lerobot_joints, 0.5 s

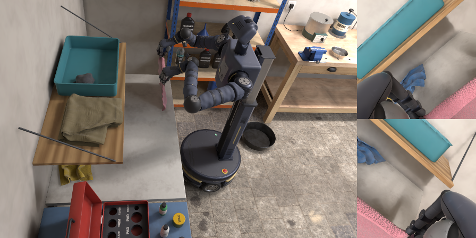R joints 39 51 -21 136 42 -94 43, 489 -231 1065, 25 3 -97, 96 9 25, 0, tips 14 38 126, 22 51 126, 4 53 126, -13 47 122, -27 49 110. L joints 89 28 -83 128 41 -98 89, 487 29 1065, 26 -1 -96, -96 7 -26, 0, tips 14 -37 125, 19 -52 126, 5 -50 125, -12 -46 122, -28 -49 109. Torso joints 694. Base. Camera 680 1384 2204, -16 -66 -73, -99 10 13
{"right_j1.pos": 38.8, "right_j2.pos": 50.5, "right_j3.pos": -21.0, "right_j4.pos": 136.4, "right_j5.pos": 42.0, "right_j6.pos": -93.7, "right_j7.pos": 43.1, "right_grip.pos": 0, "right_thumb_x.pos": 13.9, "right_thumb_y.pos": 37.5, "right_thumb_z.pos": 125.8, "right_index_x.pos": 21.7, "right_index_y.pos": 50.5, "right_index_z.pos": 125.7, "right_middle_x.pos": 3.9, "right_middle_y.pos": 52.7, "right_middle_z.pos": 126.3, "right_ring_x.pos": -12.5, "right_ring_y.pos": 47.4, "right_ring_z.pos": 122.0, "right_little_x.pos": -27.1, "right_little_y.pos": 49.4, "right_little_z.pos": 109.5, "left_j1.pos": 89.0, "left_j2.pos": 27.9, "left_j3.pos": -82.6, "left_j4.pos": 128.0, "left_j5.pos": 40.8, "left_j6.pos": -98.5, "left_j7.pos": 88.6, "left_grip.pos": 0, "left_thumb_x.pos": 14.0, "left_thumb_y.pos": -36.6, "left_thumb_z.pos": 124.9, "left_index_x.pos": 18.6, "left_index_y.pos": -51.6, "left_index_z.pos": 125.9, "left_middle_x.pos": 4.5, "left_middle_y.pos": -50.1, "left_middle_z.pos": 124.8, "left_ring_x.pos": -12.2, "left_ring_y.pos": -46.4, "left_ring_z.pos": 121.9, "left_little_x.pos": -27.9, "left_little_y.pos": -49.0, "left_little_z.pos": 109.4, "t1.pos": 694.0, "forward.pos": 0.0, "left.pos": 0.0, "turn_left.pos": 0.0}

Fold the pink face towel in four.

{"right_j1.pos": 37.1, "right_j2.pos": 48.1, "right_j3.pos": -24.5, "right_j4.pos": 129.5, "right_j5.pos": 36.7, "right_j6.pos": -87.1, "right_j7.pos": 40.0, "right_grip.pos": 0, "right_thumb_x.pos": 17.3, "right_thumb_y.pos": 65.2, "right_thumb_z.pos": 115.1, "right_index_x.pos": 19.5, "right_index_y.pos": 35.9, "right_index_z.pos": 119.8, "right_middle_x.pos": 5.0, "right_middle_y.pos": 45.2, "right_middle_z.pos": 122.7, "right_ring_x.pos": -12.5, "right_ring_y.pos": 48.0, "right_ring_z.pos": 121.9, "right_little_x.pos": -27.1, "right_little_y.pos": 50.2, "right_little_z.pos": 109.5, "left_j1.pos": 86.2, "left_j2.pos": 28.7, "left_j3.pos": -85.7, "left_j4.pos": 121.9, "left_j5.pos": 36.1, "left_j6.pos": -91.4, "left_j7.pos": 85.9, "left_grip.pos": 0, "left_thumb_x.pos": 17.4, "left_thumb_y.pos": -60.2, "left_thumb_z.pos": 115.8, "left_index_x.pos": 19.2, "left_index_y.pos": -36.6, "left_index_z.pos": 120.3, "left_middle_x.pos": 4.8, "left_middle_y.pos": -45.3, "left_middle_z.pos": 122.5, "left_ring_x.pos": -12.2, "left_ring_y.pos": -46.4, "left_ring_z.pos": 122.0, "left_little_x.pos": -27.8, "left_little_y.pos": -49.0, "left_little_z.pos": 109.4, "t1.pos": 695.2, "forward.pos": 0.0, "left.pos": 0.0, "turn_left.pos": 0.0}
